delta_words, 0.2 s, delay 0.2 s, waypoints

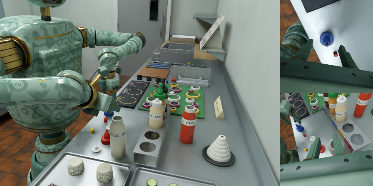R -85 318 619, 42 58 69, 85 1 -53, 32. L -142 434 909, 0 100 0, 70 0 -71, 68. Base. Camera 1387, 1 39 92, 100 -2 0

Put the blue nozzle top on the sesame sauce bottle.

R left 2 up 4 away 3 tipaway 11 ccw 12 tipright 5 open 40 L down 5 tipaway 0 B500499500
